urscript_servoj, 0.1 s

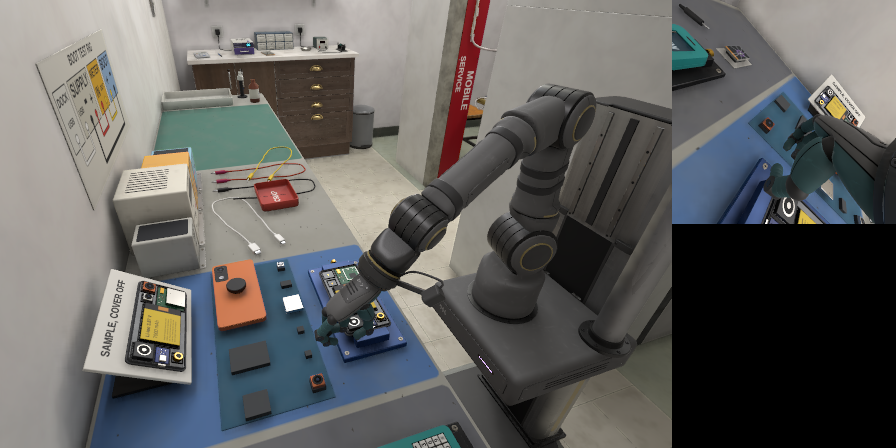R joints 10 -1 26 116 -19 31 30, 476 108 40, -1 0 -100, 100 0 -1, 14, tips 14 21 91, 14 58 92, 5 37 62. Torso joints 404. Base. Camera 616 469 503, -27 -80 -54, -95 32 1
servoj([0.1672, -0.0201, 0.4590, 2.0198, -0.3268, 0.5461, 0.5238])
rq_move(211)
set_thumb([0.014, 0.021, 0.091])
set_index([0.014, 0.058, 0.092])
set_middle([0.005, 0.037, 0.062])
set_torso([0.404])
set_base([0.000, 0.000, 0.0000])

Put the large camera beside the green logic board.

servoj([0.1180, 0.1644, 0.4742, 1.8527, -0.5096, 0.5750, 0.6791])
rq_move(210)
set_base([0.000, 0.000, -0.0003])
